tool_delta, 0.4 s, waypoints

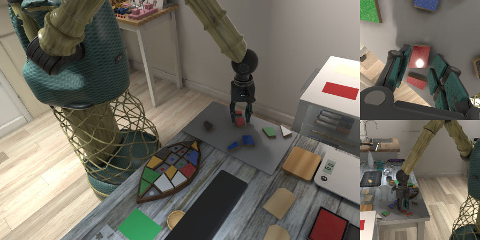R 179 619 716, 1 100 0, -100 1 10, 42. Camera 668, -6 65 75, 100 10 0

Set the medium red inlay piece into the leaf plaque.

R500500514500500501500
